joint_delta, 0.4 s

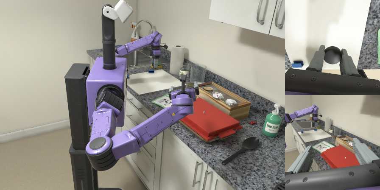R joints 145 97 51 129 150 57 -97, 397 -174 342, 18 98 -7, 95 -16 29, 94. L joints 117 109 83 99 27 143 -51, 316 616 157, 0 0 -100, 28 -96 -1, 38. Torso joints 779. Base. Camera 189 -1221 823, 2 89 -45, 100 -1 3

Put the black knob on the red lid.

L607421391609556516879463 B500500500
